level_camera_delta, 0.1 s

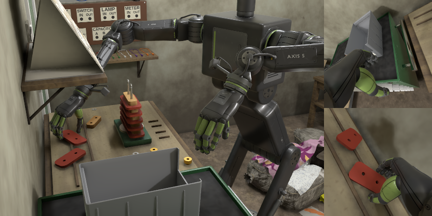R -345 596 1162, -12 99 -4, -65 -11 -75, 64, tips 15 7 124, 21 86 125, 4 86 125, -13 87 121, -27 89 109. L 127 445 817, 1 100 0, 78 -1 62, 78, tips 15 0 124, 21 -93 126, 4 -93 125, -13 -94 122, -27 -93 108. Base. Camera 630, 0 40 92, 100 1 0

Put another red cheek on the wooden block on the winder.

R500502500500500500499t500500500i500501500m500500500r500500500l500501500 L500500500500500500501t500500500i500500500m500500500r500501500l500498500
